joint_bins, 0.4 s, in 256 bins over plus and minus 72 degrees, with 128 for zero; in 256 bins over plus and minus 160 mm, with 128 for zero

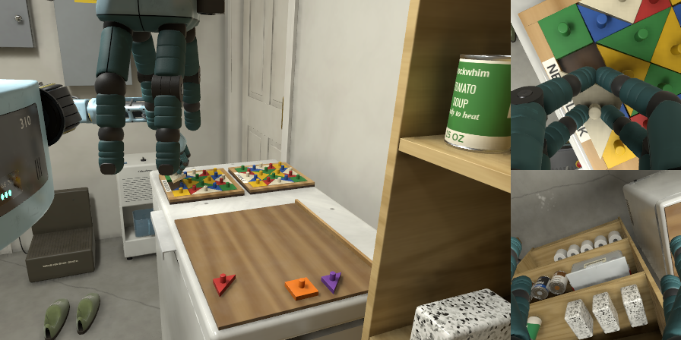R joints -17 137 46 90 136 -105 -57, 406 -266 399, 0 0 -100, 0 100 0, 112, tips 19 -66 131, 19 66 131, -19 66 131, -19 -66 131. L joints 109 124 -108 124 -125 91 -5, 264 593 81, 4 41 -91, 100 -10 0, 0, tips 19 6 130, 19 -7 130, -19 -13 131, -19 11 132. Torso joints 682. Base. Camera 474 -575 473, 4 95 -32, 100 -3 2

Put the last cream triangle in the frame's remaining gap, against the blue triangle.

128 128 128 128 128 128 128 255 128 128 128 128 128 128 128 128 128 128 128 128 127 129 128 127 128 127 127 0 128 128 128 128 127 128 128 128 128 128 128 128 128 128 128 128
